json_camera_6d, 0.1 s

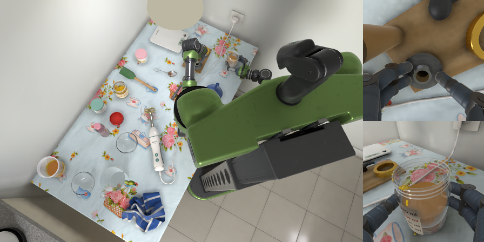R 320 -378 1404, -43 -70 57, 90 -41 16, 65, tips 0 -41 145, 12 42 146, -12 41 146. L 101 -362 1405, -3 31 95, 85 -50 19, 35, tips 0 27 146, 12 -25 147, -12 -25 147. Base. Camera 1264, 3 -30 -95
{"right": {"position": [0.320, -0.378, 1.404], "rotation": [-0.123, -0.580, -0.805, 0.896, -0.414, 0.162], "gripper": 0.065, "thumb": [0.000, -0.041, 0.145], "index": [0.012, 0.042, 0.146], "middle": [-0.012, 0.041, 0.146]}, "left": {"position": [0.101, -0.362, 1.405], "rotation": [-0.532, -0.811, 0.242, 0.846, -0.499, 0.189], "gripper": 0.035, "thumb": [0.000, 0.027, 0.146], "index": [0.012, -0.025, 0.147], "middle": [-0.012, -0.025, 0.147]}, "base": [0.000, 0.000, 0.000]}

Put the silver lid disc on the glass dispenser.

{"right": {"position": [0.320, -0.378, 1.405], "rotation": [-0.120, -0.582, -0.804, 0.896, -0.413, 0.165], "gripper": 0.050, "thumb": [0.000, -0.021, 0.141], "index": [0.012, 0.024, 0.144], "middle": [-0.012, 0.023, 0.144]}, "left": {"position": [0.101, -0.362, 1.405], "rotation": [-0.533, -0.811, 0.241, 0.846, -0.499, 0.189], "gripper": 0.035, "thumb": [0.000, 0.026, 0.146], "index": [0.012, -0.025, 0.147], "middle": [-0.012, -0.026, 0.147]}, "base": [0.000, 0.000, 0.000]}
